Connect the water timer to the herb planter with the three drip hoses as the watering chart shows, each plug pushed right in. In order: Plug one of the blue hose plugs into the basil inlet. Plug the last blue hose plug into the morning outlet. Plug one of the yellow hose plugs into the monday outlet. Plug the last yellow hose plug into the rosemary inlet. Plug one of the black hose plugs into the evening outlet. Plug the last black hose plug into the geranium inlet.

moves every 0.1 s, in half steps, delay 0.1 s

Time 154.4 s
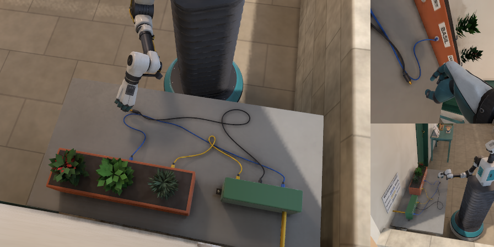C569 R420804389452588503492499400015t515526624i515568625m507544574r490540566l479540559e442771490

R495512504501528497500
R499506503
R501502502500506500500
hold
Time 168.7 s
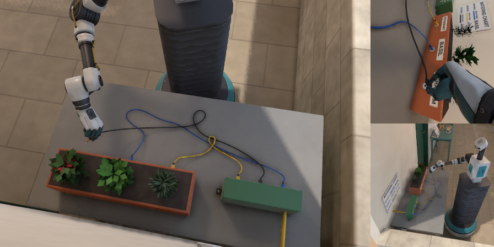C569 R389798350464578449583501444002t517535624i516558625m507545563r490543556l478542551e389745465

R488498475502458499500t500516494i503482493
R491498478502458499500
R496498482500464500500
R498498487500472500500
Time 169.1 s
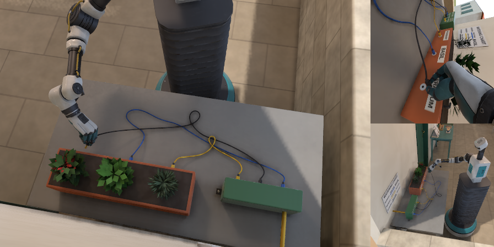C569 R386799344480579441595500469002t517535624i516558625m507545563r490543556l478542551e390743453

R501498493500482500500
hold
hold
hold
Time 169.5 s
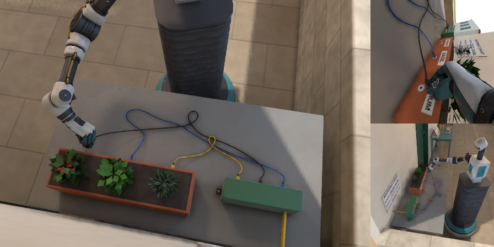C569 R386799342489578439598500482002t516535624i517558625m507545563r490543556l478542551e393743446

hold
hold
R504494503
hold
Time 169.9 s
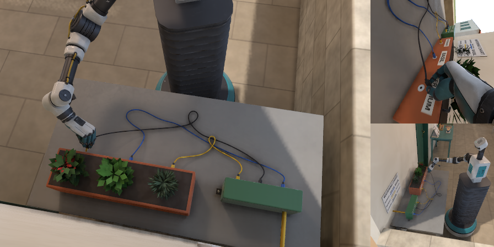C569 R386799342489578439598500482002t516535624i517558625m507545563r490543556l478542551e393743446

hold
hold
hold
hold
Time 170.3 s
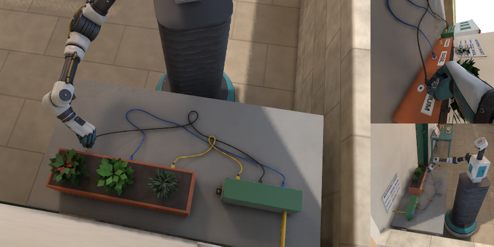C569 R386799342489578439598500482002t516535624i517558625m507545563r490543556l478542551e393742447

hold
hold
hold
hold
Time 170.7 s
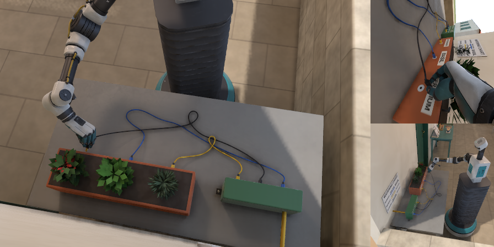C569 R386799342489578439598500482002t516535623i517558625m507545563r490543556l478542551e393742447

hold
hold
hold
hold
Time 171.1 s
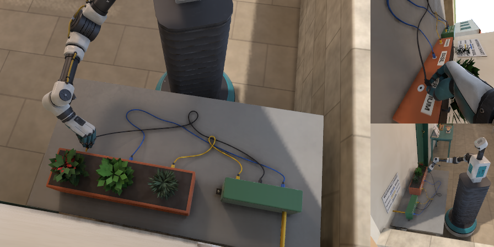C569 R386799342489578439598500482001t516535623i517558625m507545563r490543556l478542551e393742447

hold
hold
hold
hold
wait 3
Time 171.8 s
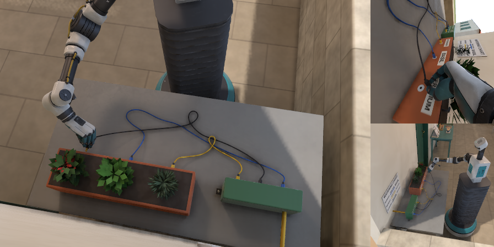C569 R386799342489578439598500482001t516535623i517558625m507545563r490543556l478542551e393742447

Rt501514495i502483493
Rt501508498i501489496
Rt500503499
Rt501506498i501494498
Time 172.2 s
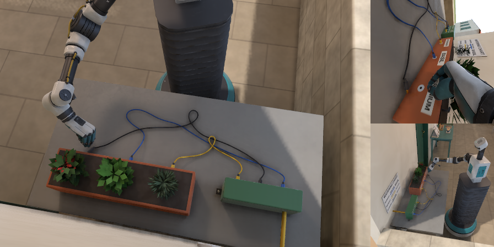C569 R386799342489578439598500482000t516540622i517551623m507545563r490543556l478542551e393742447

Rt499499502i499503503m499498512r500497510l501497509
hold
Rt500500502i500499501
R503500505500508500500t500488501i499511500
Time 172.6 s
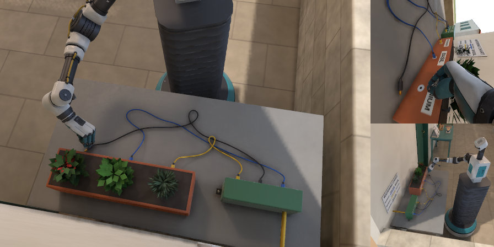C569 R386799342489578439598500482000t515539624i516554626m506543572r490540564l479539558e393742447

R502508514500522500500t500487500i498516500
R501516521500534500500i499514500
R500524522500538500500
R497530517498540501500
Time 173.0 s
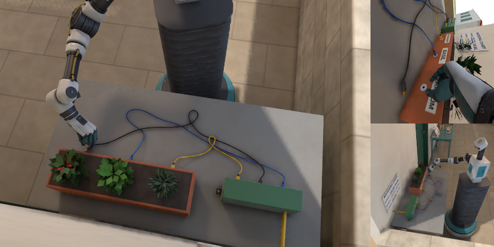C569 R385801344481579441595500470013t515527624i515566626m506543575r490540566l479539559e391743453

R494534512498540501500
R495534507498540501500
R494534505498540501500
R495534504498540501500
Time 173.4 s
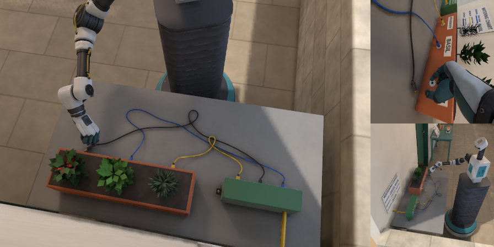C569 R383808347466578448584500445015t515526624i515568626m506543575r490540566l479539559e394749459

R494534501498540501500
R496534500500534500500
R498528496501524502500
R501524497499512503500
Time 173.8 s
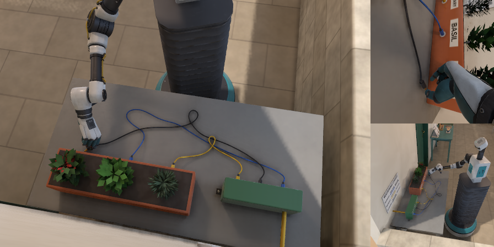C569 R381815347454578458566499425015t515526624i515568626m506543575r490540566l479539559e403758460

R502520499
R503514501
R503506501
hold
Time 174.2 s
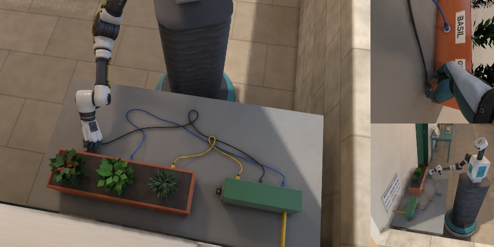C569 R381820347451578460562499422015t515526624i515568626m506543575r490540566l479539559e407761459

hold
hold
R502498499
Rt500505500i500493500
hold
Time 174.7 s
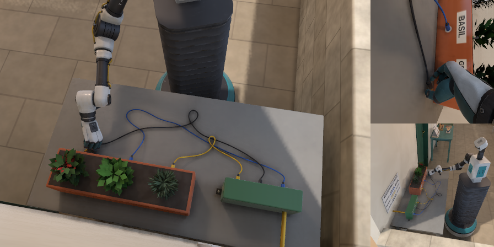C569 R381821347451578461562500422015t515526624i515568626m506543575r490540566l479539559e408761458

R503498501t500505500i500493499
Rt500504500i501492499
Rt500504500
Rt500504500
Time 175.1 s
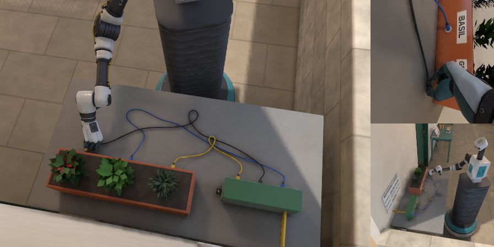C569 R381821347451578460562499422005t515531624i516559626m506543575r490540566l479539559e408761458

Rt501504499i501496499m500500499
Rt501511497i502489496m500500497r500501498l500500498
Rt502517494i503482493r500500497
Rt502517493i503482492m500500497r500500497l501500497
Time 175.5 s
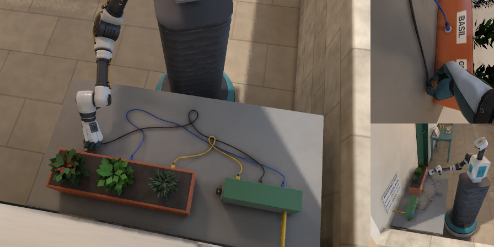C569 R381821347451578460562499422003t515533624i516558626m506543573r490540565l479539558e408761458

Rt502519493i503481492m500500497r500500497
Rm500500497r500500497l501501497
Rt502517495i503484494m500500497r500500497
Rt502519494i503482493m500500497r500500497l500500498
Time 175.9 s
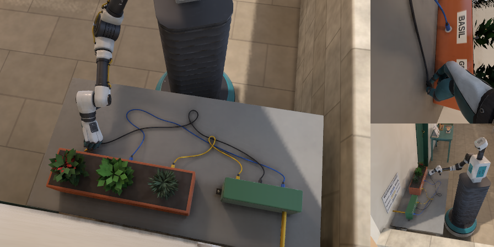C569 R381821347451578460562499422002t515533624i516557625m506544569r490540561l479540555e408761458

R503496501t502517495i503484494m500500497r500501497l500500498
R502494499t502519494i503482493m500500497l500500498
R502492499t502516495i503484494m500500497r500501498l500501498
R502484499t502510497i502489497m500500497
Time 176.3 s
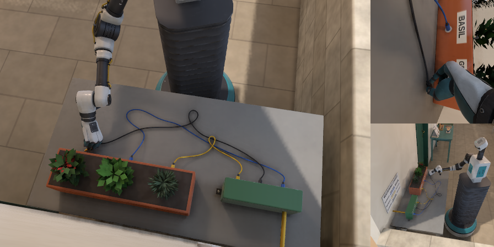C569 R381821347451578461562500422002t515534624i516557625m506544566r490541558l479540552e408761458

R503476501500498500500t501508497i501491497m500501498r500501499l500501499
R503470505502488499500t501508498i501491497m500501498l500501499
R502468508502474499500r499501499
R503464507502466499500t501511497r499501499
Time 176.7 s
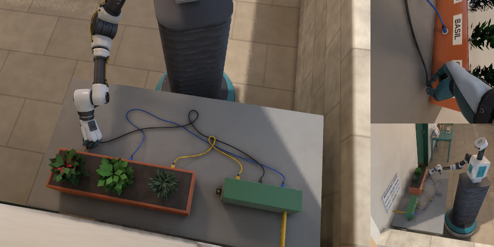C569 R381817347453578459566500425004t515532624i516557626m506545563r490542556l478541551e405759459

R507460505501464497500t502513496i502489496
R511458504501464497500t501515495i502487495r500501500
R512458503504464498500t502516495i503485494
R515458499504462498500t502518494i503484493
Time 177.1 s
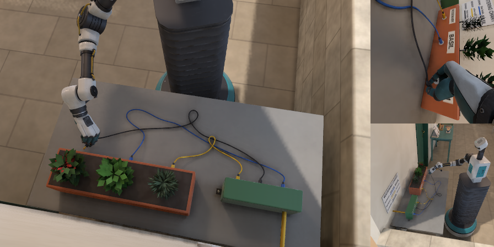C569 R382810348465579449583500444003t515533624i516557625m506545563r490543556l478542551e395751460

R513458496502462499500t502519493i503482492
R512458492502464499500i503482493
R511460490504464498500
R506468490504470498500t502516495i503485494
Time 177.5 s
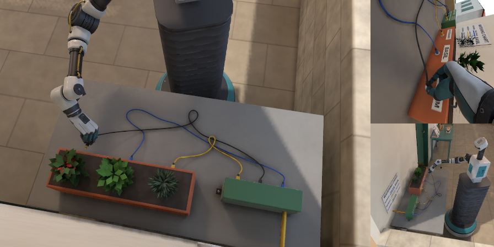C569 R385802346479580443594500466003t515534624i517557626m506545562r490543556l478542551e390744456

R503476492502476499500t502513496i500485494
R502486495502486499500t502511497i499487495
Rt502508498i500491497
hold
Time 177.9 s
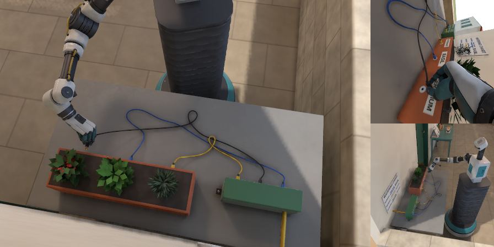C569 R386799345488581442598500480003t515533624i516557625m506545562r490543556l478542551e391742449

R504496503500500500500i501492497
hold
hold
hold
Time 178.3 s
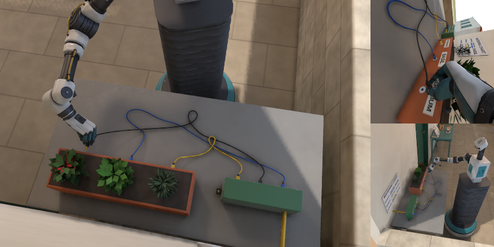C569 R386799345489581442598500480004t516533624i516558625m506545562r490543556l478542551e391742449

hold
R501496502
hold
hold
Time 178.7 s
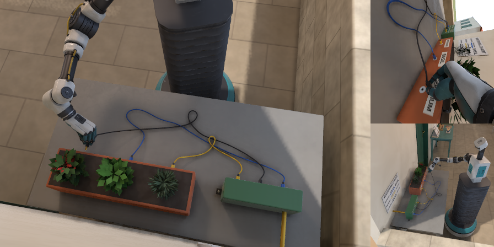C569 R386799345488581442598500480004t516533624i516558625m506545562r490543556l478542551e391742449

hold
hold
hold
Rt499509497
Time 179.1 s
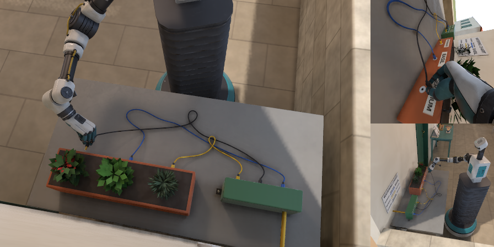C569 R386799345489581442598500480004t516533624i516558625m506545562r490543556l478542551e391742449

hold
hold
hold
hold
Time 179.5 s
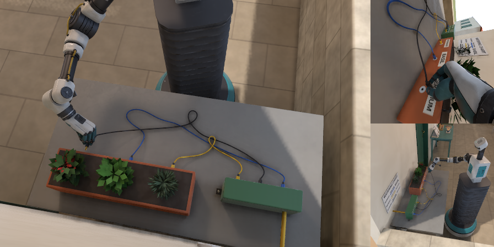C569 R386799345488581442598500480003t515533624i516558625m506545562r490543556l478542551e391742449

hold
hold
hold
hold
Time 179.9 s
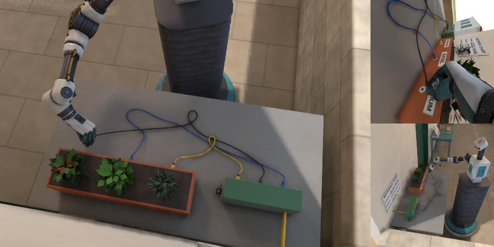C569 R386799345488581442598500480003t515533624i516558625m506545562r490543556l478542551e391742449

hold
hold
hold
hold
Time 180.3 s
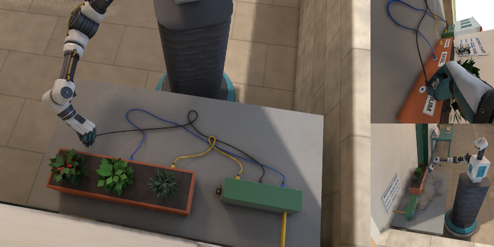C569 R386799345488581442598500480003t515533624i516558625m506545562r490543556l478542551e391742449

hold
hold
hold
hold
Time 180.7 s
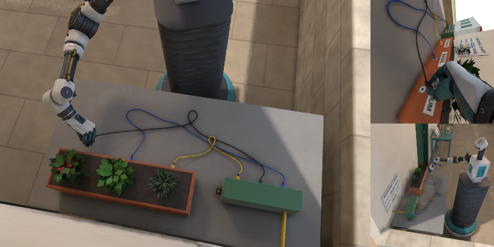C569 R386799345489581442598500480003t514533624i516558625m506545562r490543556l478542551e391742449

Rt502508498
hold
hold
hold
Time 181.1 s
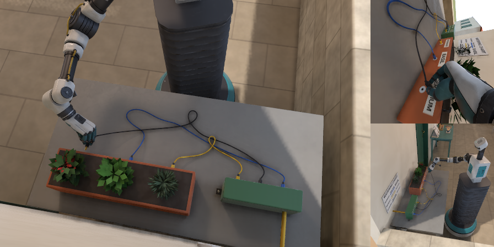C569 R386799345489581442598500480003t515533624i516558625m506545562r490543556l478542551e391742449

hold
hold
hold
hold
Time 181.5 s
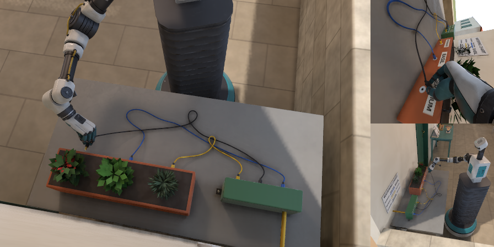C569 R386799345489581442598500480003t516533624i516557625m506545562r490543556l478542551e391742449

hold
hold
hold
hold
